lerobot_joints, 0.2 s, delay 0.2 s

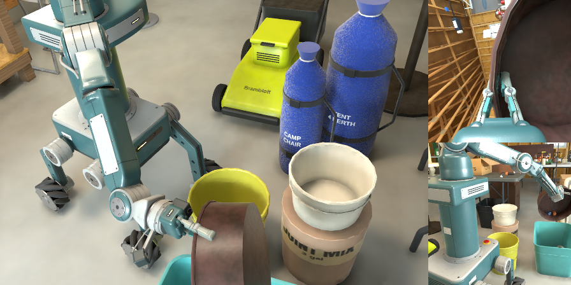R joints 36 103 30 135 60 127, 731 -365 694, 99 4 10, 10 11 -99, 3. Base. Camera 1015 -685 1305, -46 58 -67, 82 57 -7
{"j1.pos": 36.1, "j2.pos": 102.8, "j3.pos": 30.5, "j4.pos": 135.0, "j5.pos": 60.1, "j6.pos": 127.0, "grip.pos": 4, "forward.pos": 0.0, "left.pos": 0.0, "turn_left.pos": 0.0}

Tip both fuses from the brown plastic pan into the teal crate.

{"j1.pos": 37.5, "j2.pos": 104.9, "j3.pos": 36.4, "j4.pos": 149.9, "j5.pos": 72.7, "j6.pos": 120.6, "grip.pos": 0, "forward.pos": 0.0, "left.pos": -0.2, "turn_left.pos": 0.0}
